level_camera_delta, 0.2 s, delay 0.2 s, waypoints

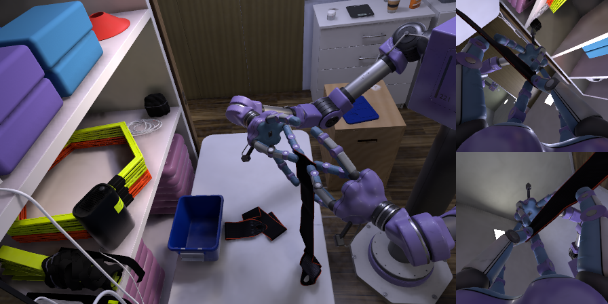R 95 605 586, 54 0 -84, 84 -1 54, 0, tips 0 -10 182, 117 0 177, 0 8 183, -117 0 177. L 138 595 519, -55 9 83, -84 0 -55, 0, tips 0 10 182, 115 0 177, 1 -8 183, -116 0 177. Camera 1140, -10 69 71, 99 15 0

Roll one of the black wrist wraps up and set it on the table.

Rt500514492i498500501m500482491r500500500 L500500500t500485492i501500500m499520489r500500500
